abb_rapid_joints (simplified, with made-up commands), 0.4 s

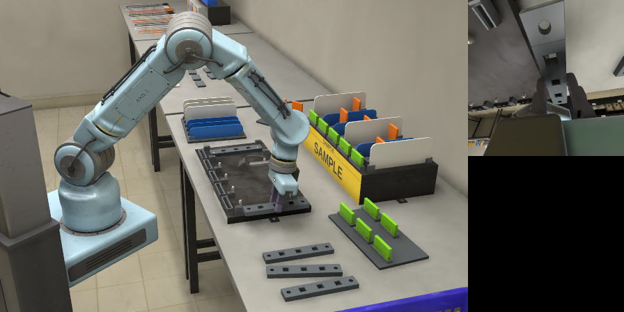R joints 64 38 22 107 -36 57 -10, 364 -348 58, -15 10 -98, -56 -83 0, 29. Torso joints 467. Base. Camera -619 -1114 765, 67 61 -42, 67 -74 -1
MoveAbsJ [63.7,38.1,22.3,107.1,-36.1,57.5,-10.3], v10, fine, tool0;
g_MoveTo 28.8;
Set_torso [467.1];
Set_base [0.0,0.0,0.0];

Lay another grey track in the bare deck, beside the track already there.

MoveAbsJ [52.8,33.7,24.6,109.5,-32.8,59.6,-1.0], v300, fine, tool0;
g_MoveTo 0.0;
